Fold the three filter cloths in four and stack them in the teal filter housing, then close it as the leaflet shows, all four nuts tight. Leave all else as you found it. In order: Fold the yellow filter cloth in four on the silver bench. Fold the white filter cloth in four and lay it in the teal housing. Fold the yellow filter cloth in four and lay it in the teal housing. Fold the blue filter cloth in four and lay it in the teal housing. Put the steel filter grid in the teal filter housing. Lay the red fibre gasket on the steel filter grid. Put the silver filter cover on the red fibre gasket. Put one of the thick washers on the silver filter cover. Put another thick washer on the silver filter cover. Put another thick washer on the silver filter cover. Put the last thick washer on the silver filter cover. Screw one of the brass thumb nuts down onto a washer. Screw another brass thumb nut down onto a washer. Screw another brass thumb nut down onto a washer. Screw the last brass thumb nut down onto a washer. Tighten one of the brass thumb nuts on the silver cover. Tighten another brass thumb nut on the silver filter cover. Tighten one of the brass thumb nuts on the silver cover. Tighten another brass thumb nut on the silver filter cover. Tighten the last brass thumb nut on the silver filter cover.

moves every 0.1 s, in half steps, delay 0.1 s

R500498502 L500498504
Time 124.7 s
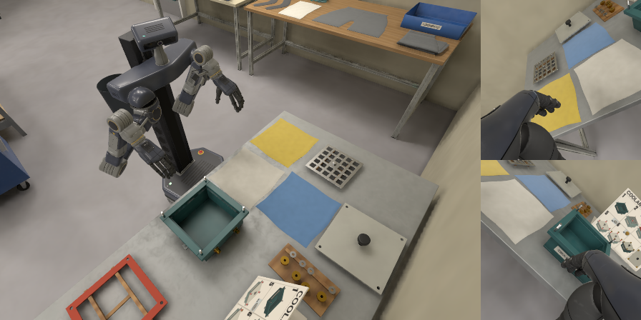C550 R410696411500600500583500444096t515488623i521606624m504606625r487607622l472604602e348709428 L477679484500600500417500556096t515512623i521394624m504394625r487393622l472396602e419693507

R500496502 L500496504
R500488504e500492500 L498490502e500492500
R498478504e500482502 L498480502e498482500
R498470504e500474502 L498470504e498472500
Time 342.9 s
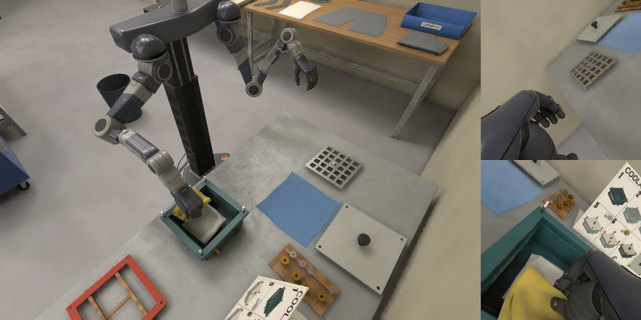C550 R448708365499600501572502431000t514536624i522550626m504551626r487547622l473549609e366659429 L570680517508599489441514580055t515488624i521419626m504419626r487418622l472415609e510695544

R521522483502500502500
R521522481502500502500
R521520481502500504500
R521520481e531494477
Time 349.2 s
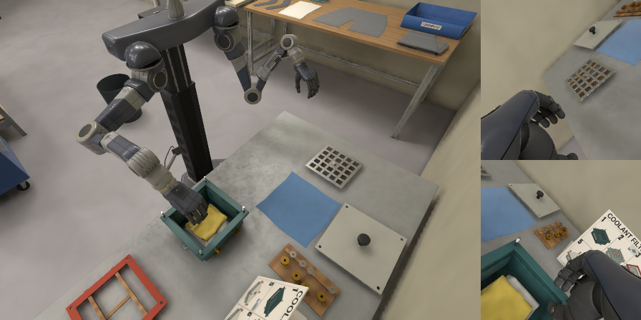C550 R453681345505600497588495452023t515528625i521566625m504566625r487566622l473568609e366648402 L568680497508599489441514580055t515488624i521419626m504419626r487418622l472415609e507695525

B534454501
B530459500
B524467500
B517477500
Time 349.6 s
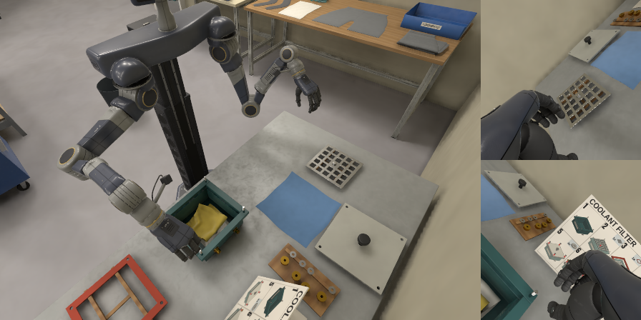C550 R450682320505600498588495452023t515528625i521566625m504566625r487566622l473568609e362648377 L564680472508599489441513580055t515488624i521419626m504419626r487418622l472415609e504695500

B509488500
hold
hold
hold
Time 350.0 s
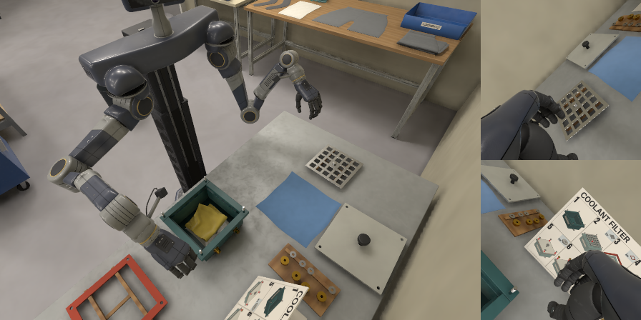C550 R449682312505600498588495452023t515528625i521566625m504566625r487566622l473568609e361647369 L563680464509599490441513580055t515488624i521419626m504419626r487418622l472415609e503695492

hold
hold
hold
hold
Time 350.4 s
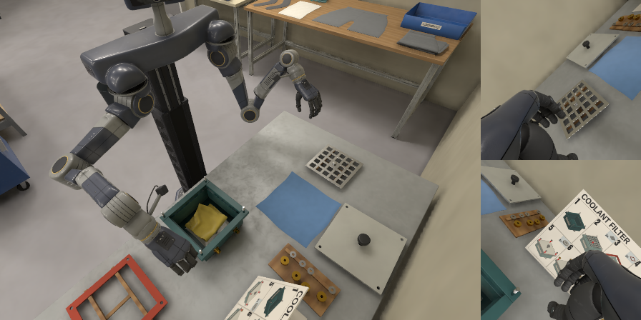C550 R449681313505600497588495452023t515528625i521566625m504566625r487566622l473568609e362648370 L563680465508599489441514580055t515488624i521419626m504419626r487418622l472415609e503695492

hold
hold
R502498504t500499500i500501500m500501500r500501500l500501500 L500500502t500498500i500501500m500501500r500501500
R514498511t500491500i500509500m500509500r500509500l500509500 L502500490t500495500i500502500r500503500l500503500
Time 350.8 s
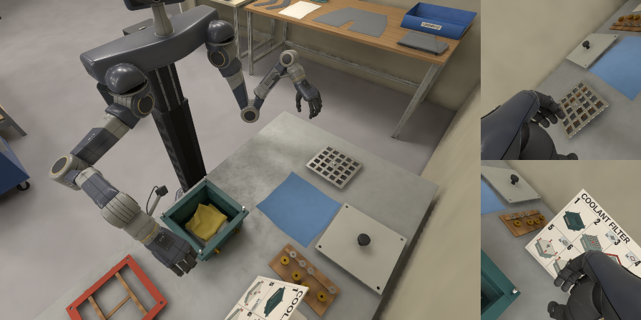C550 R449681313505600497588495452023t515528625i521566625m504566625r487566622l473568609e361648369 L563680465508599489441514580055t515488624i521419626m504419626r487418622l472415609e503695492

R529496525t500487500i500513500m500513500r500512500l500512500 L503500476t501489499i500505499m500503499
R546494538r500511500l500510500 L505500464t500496500i500502500m500501500
R558494548500502500500l500505500e523492483 L506502454500502500500t500502500m500501500
R570494557e531488477 L506506444502502502500
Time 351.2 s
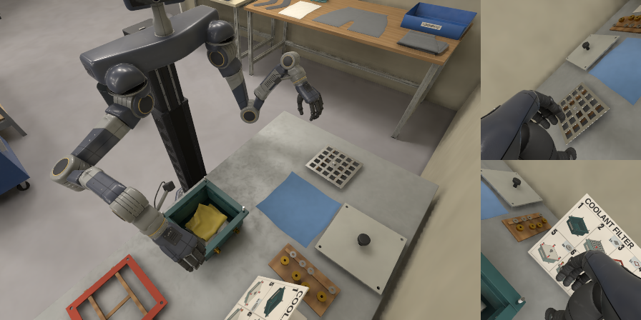C550 R455681317505600497588495452045t515517625i521577625m504577625r487577622l473579609e364647368 L564680460508599489441514580044t515480624i521422625m504421625r487421622l472418609e503695491

R576494559500502500500l500501500e539490474 L506508438
R578496557e549492472 L505508436500502500500
R576496557500502500500e553494474 L505510436500502500500
R574496555e561492474 L503512436502502502500
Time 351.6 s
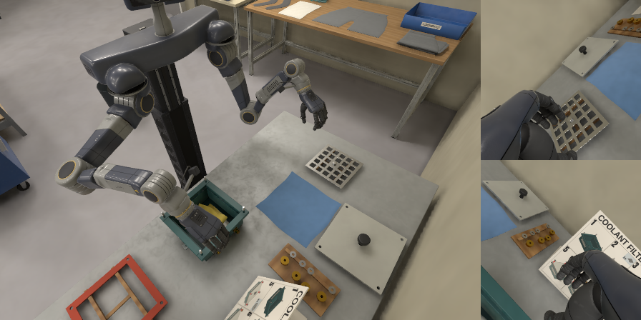C550 R472680329504600498587495451049t515515625i521579625m504579625r487579622l473581609e372645363 L565682446507599490442512581049t515485624i521421625m504421625r487421622l472418609e504694487

R574496553500502500500e563492475 L502514438502502502500
R572498549e567494479 L502516438502502502500
R572498547498502500500e569492481 L502516438
R572504545e571494485 L499518436502502500500
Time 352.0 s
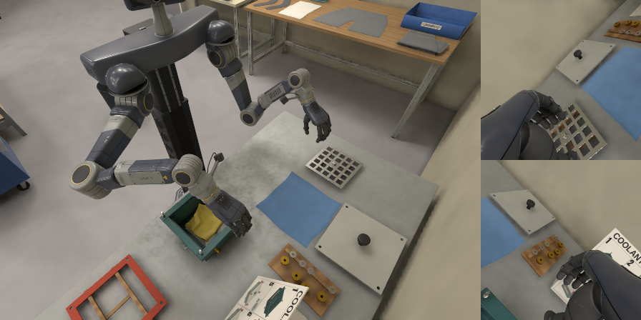C550 R488680340504600498586495450049t515515625i521579625m504579625r487579622l473581609e385643357 L566686432505600493443509582049t515485624i521421625m504421625r487421622l472418609e504692483

R574510545500502500500e580500491 L499524436502504502500
R580524545502504502500e586506497 L499528430502504502500
R584540545e594512504 L497536428502504502500
R582552543502502502500e588516511 L495544428502504502500
